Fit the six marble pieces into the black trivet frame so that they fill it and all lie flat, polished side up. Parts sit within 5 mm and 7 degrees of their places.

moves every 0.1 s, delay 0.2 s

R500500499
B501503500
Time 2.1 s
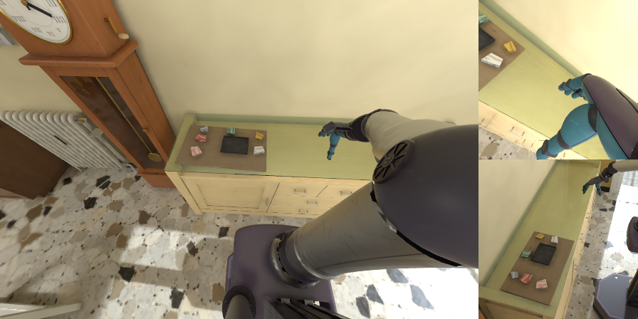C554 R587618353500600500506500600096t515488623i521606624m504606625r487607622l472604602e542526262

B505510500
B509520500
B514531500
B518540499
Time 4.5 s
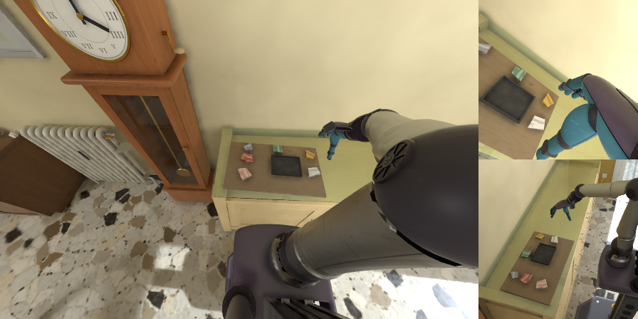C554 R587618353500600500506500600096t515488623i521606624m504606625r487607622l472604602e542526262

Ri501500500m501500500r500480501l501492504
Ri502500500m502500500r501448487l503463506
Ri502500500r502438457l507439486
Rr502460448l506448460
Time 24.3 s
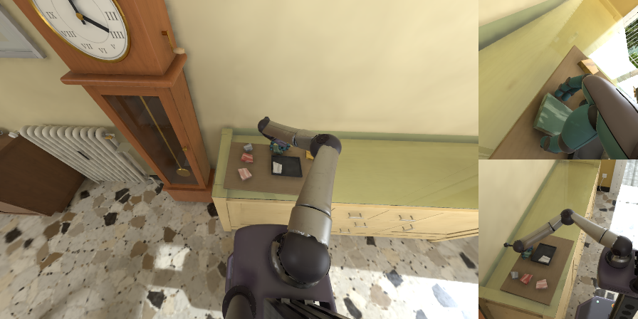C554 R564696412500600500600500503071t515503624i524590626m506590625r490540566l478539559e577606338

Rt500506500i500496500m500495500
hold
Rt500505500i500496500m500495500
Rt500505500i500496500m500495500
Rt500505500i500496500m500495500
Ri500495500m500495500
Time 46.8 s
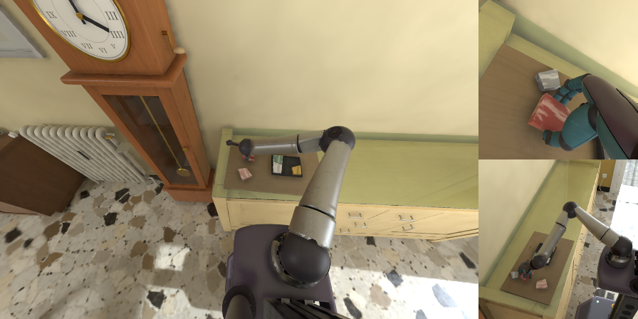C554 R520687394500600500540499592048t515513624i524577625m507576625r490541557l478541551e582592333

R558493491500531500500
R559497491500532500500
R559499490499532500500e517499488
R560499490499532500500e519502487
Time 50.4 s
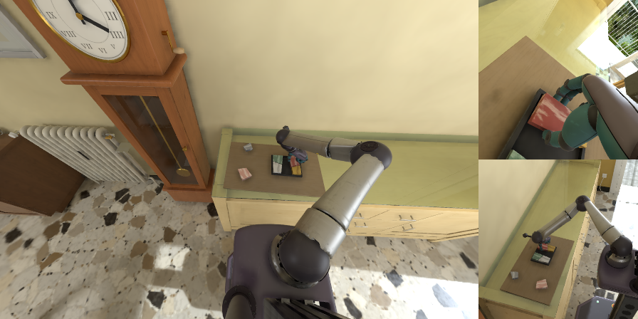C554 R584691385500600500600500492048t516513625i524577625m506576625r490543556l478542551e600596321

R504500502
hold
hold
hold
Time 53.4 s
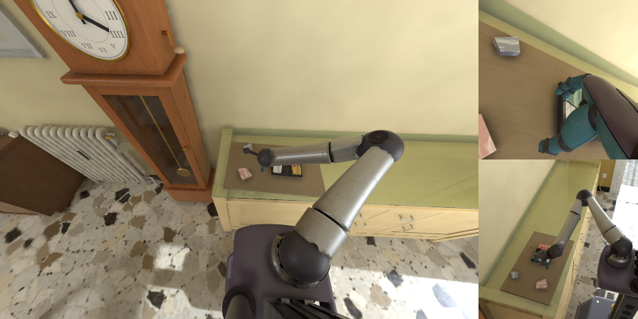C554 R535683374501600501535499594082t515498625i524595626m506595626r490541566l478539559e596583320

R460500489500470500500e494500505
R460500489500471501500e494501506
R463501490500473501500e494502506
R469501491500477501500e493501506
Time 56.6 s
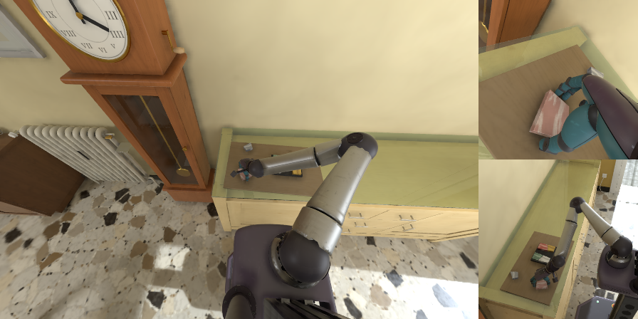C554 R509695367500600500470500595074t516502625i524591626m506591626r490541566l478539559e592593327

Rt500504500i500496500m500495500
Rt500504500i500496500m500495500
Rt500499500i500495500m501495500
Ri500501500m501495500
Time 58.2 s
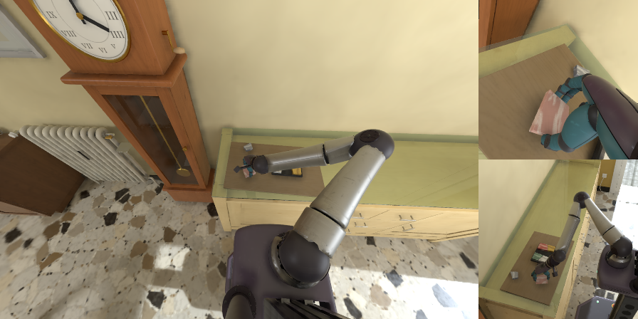C554 R518686368500600500478500597062t515507624i523585626m506583625r490541559l479540553e596583320

R560495506500516500500t500515499m500493499r500501498l500501499e524489467
R560498506500516500500e521492469
R560499506500516500500e518494471
R560499506500517500500e517494472
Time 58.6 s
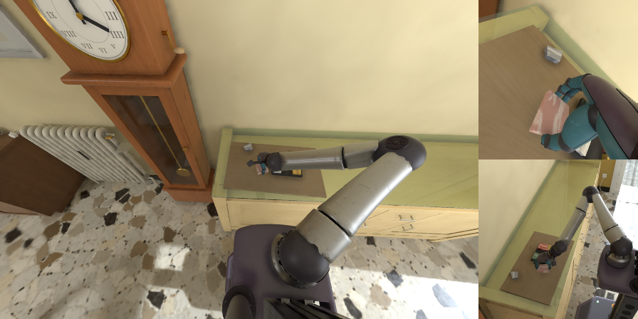C554 R538683370500600500496500600062t515507624i523585626m506583625r490542556l478542551e604579308

R561499506500517499500e515494473
R557500505500516499500
R551501504500514500500
R541503504500511500500
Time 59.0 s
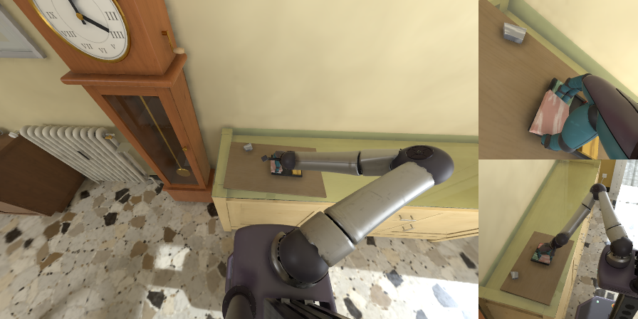C554 R555684372500600500513500599062t515507624i523585626m506583625r490542556l478542551e609578301

R530505502500508500500
R519505501
hold
R503500500501501499500
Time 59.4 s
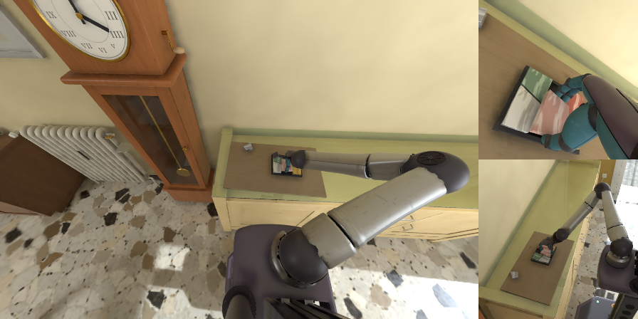C554 R569685374499600499525501597062t515507624i523585626m506583625r490542556l478542551e611577296

Re503504499
hold
R499499499500500500500
hold
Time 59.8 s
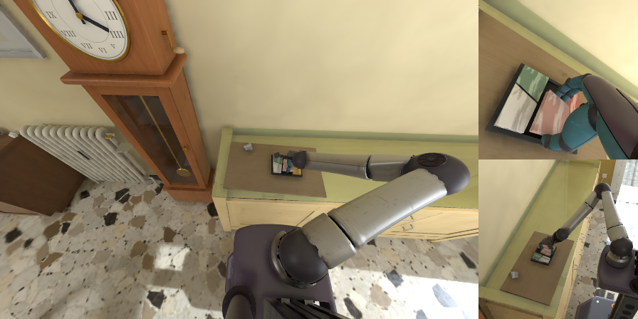C554 R571686374500600500527500596062t515507624i523585626m506583625r490542556l478542551e612578295

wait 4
R499498499
hold
hold
R499500499500500501500
R498502498
R499504498500501502500
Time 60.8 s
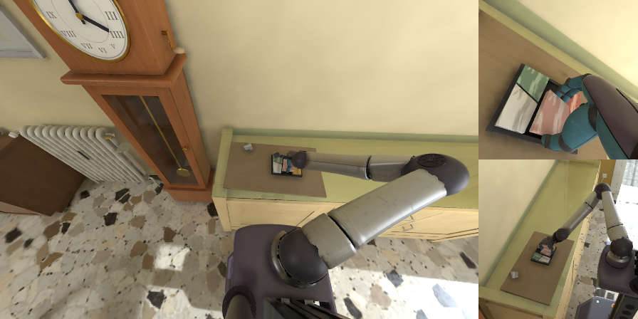C554 R570685374500600500526500596062t515507624i523585626m506583625r490542556l478542551e612578295

R499505498
R500506499
R499506499
R499507499
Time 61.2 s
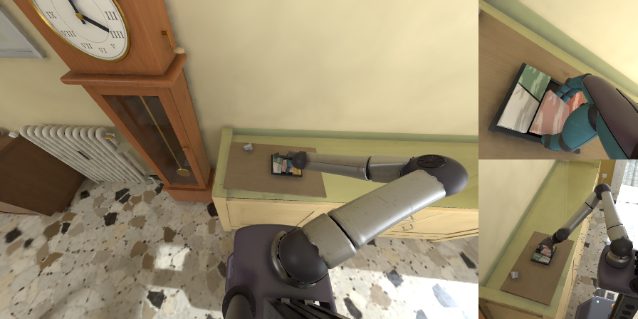C554 R570687374498600500527501596062t515507624i523585626m506583625r490542556l478542551e613580295

R499506499
R500506499
R500505499
R499504498
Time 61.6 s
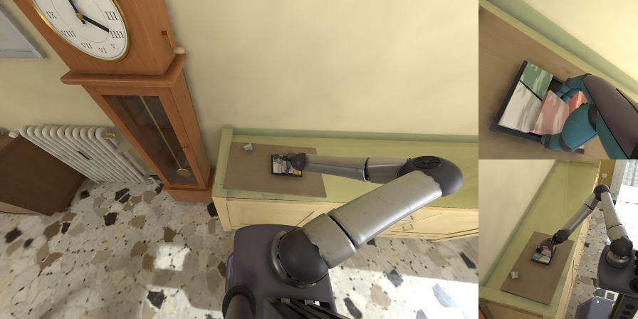C554 R570689374498600500527501596062t515507624i523585626m506583625r490542556l478542551e613582296

R499503497
R499501496
hold
hold
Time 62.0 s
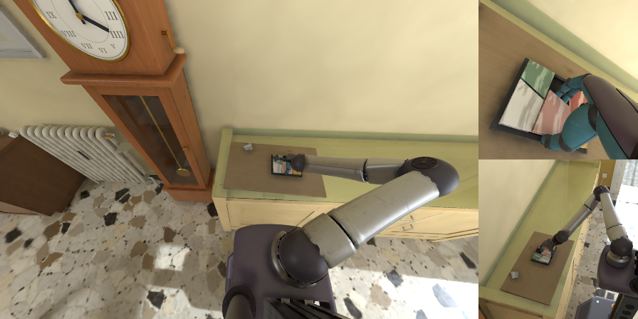C554 R570691374498600500527501596062t515507624i523585626m506583625r490542556l478542551e614584296

hold
R499500498t500507500i500496500m500496500
Rt500499500i500499500m500499500
Rt500498500i500502500m500502500
Rt500496500i500504500m500504500
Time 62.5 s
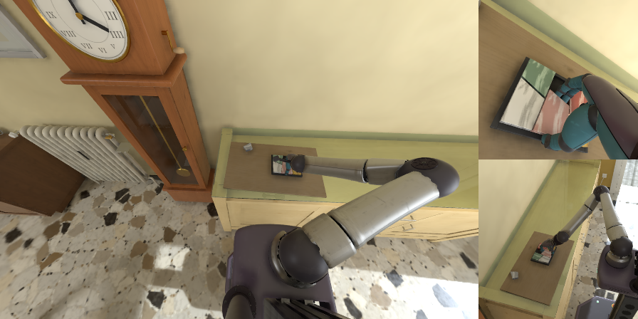C554 R570692373498600500527500596062t515508624i524586626m506584626r490542556l478542551e614584296

R499494499t500494500i500507500m500509500r500499502l500499501
R499488500t500495500i500506500r500497503l500500503e498492497
R495481503501498499500i500502500m500504500r500499506l500499504
R488478508500495499500i500499500r500500504
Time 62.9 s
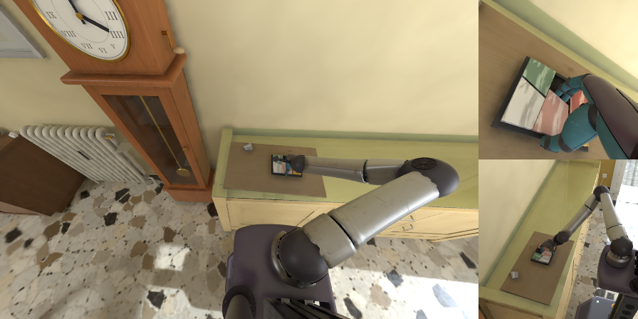C554 R570691373498600500527501596071t515503625i524591626m506589626r490542557l478541551e614584296

R478480516500491499500r500499503l501498504
R467483525500487500500r500500502e481487522
R458490532500483500500r500500502l501499503e479495530
R452494537500481500500t500501500r500500502e476501536
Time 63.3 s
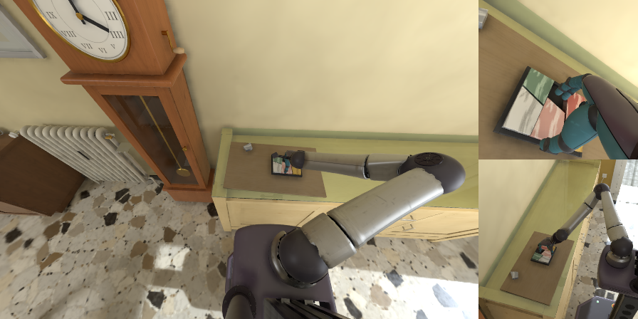C554 R567685376499600500523500597077t515500624i524593626m506593626r490540562l478540556e611578297

R448498539500479499500r500500502
R447499540501479500500l500500501
R446499540501478500500r500501501e466505539
R447499540501479500500e466508537
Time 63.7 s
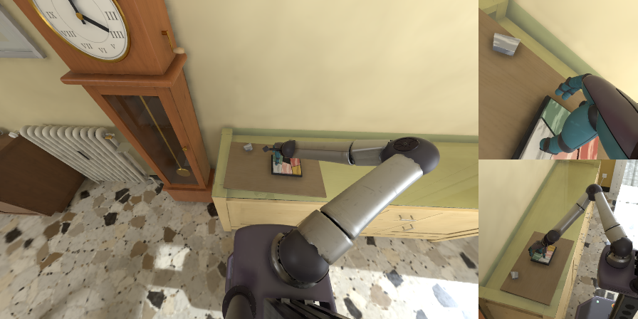C554 R550683389499600499499501600077t515501624i524593626m506593626r490540565l479539559e600577312

R447498540501478499500e465512536
R448499540501479499500e468518534
R453500536501481500500
R459501531501483500500
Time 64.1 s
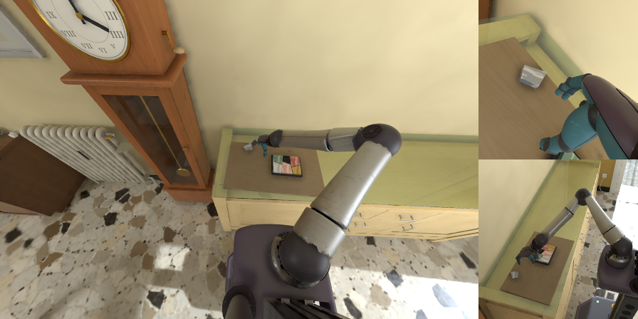C554 R532683403500600500473501596077t515501624i524593626m506593626r490540566l479539560e588580325

R470503523501487500500
R479504516501491500500
R489504509500495500500
hold
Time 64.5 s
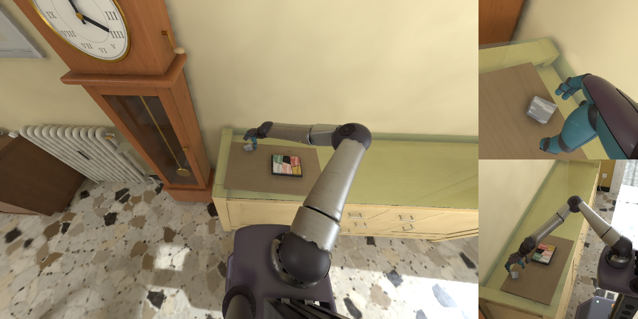C554 R519684414501600500456500590076t515501624i524593626m506593626r490540566l479539560e583590332

hold
hold
hold
hold
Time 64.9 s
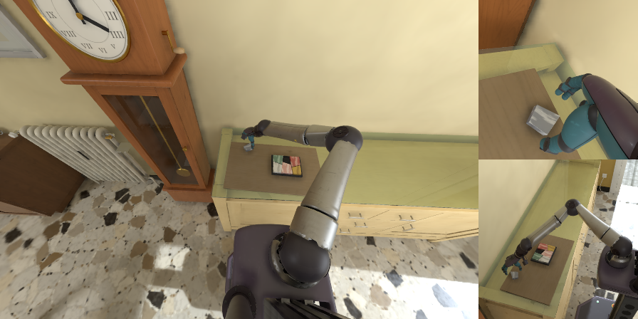C554 R517685416501600500453500588076t515501624i524593626m506593626r490540566l479539560e583592333

hold
hold
R501499499
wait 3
R500509499t500505500i500495500m500495500
R500519499501500501500i500490500m500490500
R500526499t500505500m500495500
R501524499t500504500i500497500m500495500
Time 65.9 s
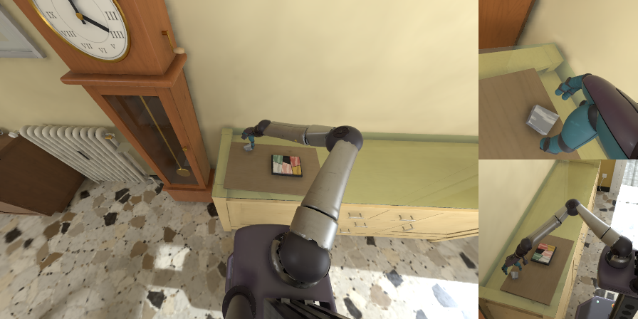C554 R517686416501600500453500588071t515504624i524590626m506590626r490540566l479539560e582593333

R500518499t500504500i500499500
R500512499t500501500m500499499
R500506499t500505500i500496500m500497499r500500499l500500499
Rt501500500i500500499m500499500r499500500l501500500
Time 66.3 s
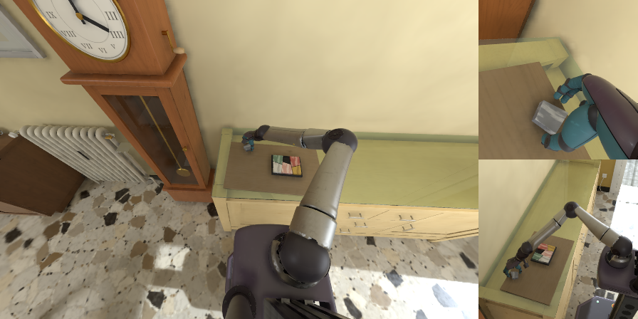C554 R517694416500600500453499588060t515509624i524584626m506583626r490540566l479539560e582597334

Rt500506500i500498500m500497500l500500499
Rt499500500i500501500m500501500r500500501l500500501
Rt499500500i500501500
Rt500498500
Rt500505500i500495500m500495500
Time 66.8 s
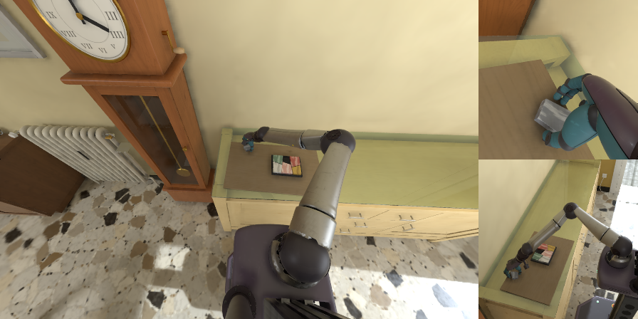C554 R517695416500600501453499588056t515512624i524582625m506583625r490540566l479539560e582597335

Rt500505500i500495500m500495500
Rt500505500i500495500m500495500
Rt500504500i500495500m500495500
Rt500504500i500495500m500495500
Rt500504500i500495500m500495500
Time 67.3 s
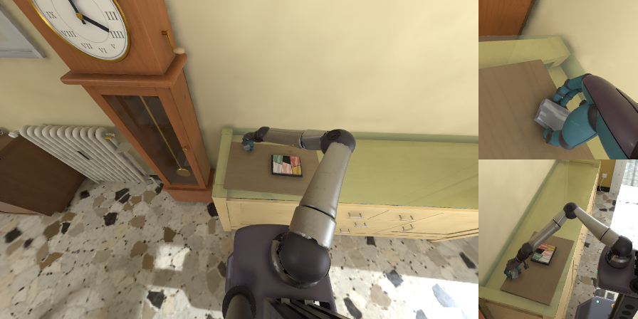C554 R517695416500600501453499588046t515516625i524577625m506577625r490540566l479539560e582597335

Rt500499500i500495500m500498500
Ri500495500m500501500
Rt501505499i500499499m500498499l500500499
Rt501512498i500498499m500495499r500500498l500500498
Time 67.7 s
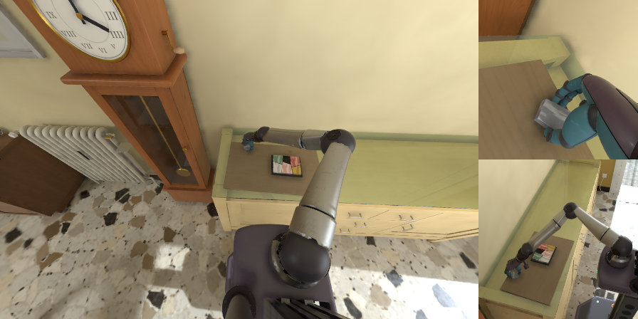C554 R517695416500600501453499588041t515516625i524571626m506574625r490540566l479539560e582597335

Rt501517497i499496499m500493498r500500497l501500497
Ri499494499r500500497
R500497499i499493499m500492498r500500497l501501497
R500492499r500500497
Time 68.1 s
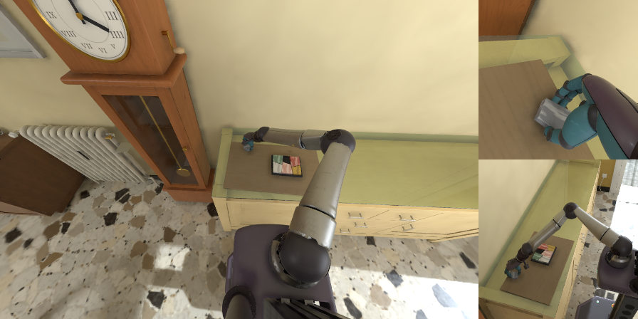C554 R517695416500600501453499588038t515519624i523572625m506573625r490540563l479539557e582597335

R502485498500502500500r500500497l500500498
R504478497500505500500r500500497l500500498
R509474495500510500500
R514475492500516500500r500501497l500501498
